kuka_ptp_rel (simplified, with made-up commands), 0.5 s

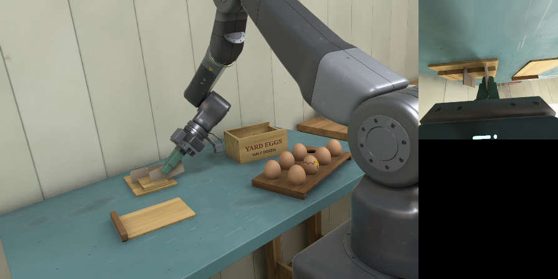R joints 7 63 62 58 67 62, 677 63 47, 13 77 -62, -98 17 0, 2. Torso joints 515. Base. Camera -143 460 405, 79 -53 -30, -59 -80 -11

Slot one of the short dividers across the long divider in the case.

PTP_REL {A1 -13.34, A2 -6.31, A3 1.63, A4 -35.25, A5 -9.77, A6 31.92}
GRIP(0.0)
